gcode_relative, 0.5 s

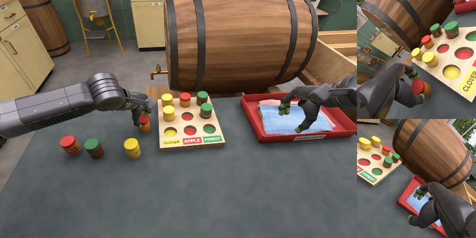R 435 -341 152, -1 0 -100, 100 9 -1, 52, tips 14 13 124, 24 79 125, 7 80 125, -10 41 66, -22 40 59. L 545 97 58, 0 0 -100, -94 34 0, 40, tips 15 -19 124, 24 -74 125, 6 -75 125, -10 -40 66, -21 -39 60. Base. Head -3 42. Camera 118 -6 511, 68 -4 -73, -5 -100 0

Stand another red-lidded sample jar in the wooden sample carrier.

T1 G91 G1 X0.0 Y0.0 Z0.0 A0.0 B0.0 C0.0 S52.1
T2 G91 G1 X0.0 Y0.0 Z0.0 A0.0 B0.0 C0.0 S22.3
T2 M100 (thumb) 2.5 -16.6 -5.0
T2 M100 (index) -1.6 7.9 -2.4
T2 M100 (middle) 0.0 7.4 -3.5
T2 M100 (ring) 0.1 0.2 -5.3
T2 M100 (little) 1.2 -1.2 -4.9
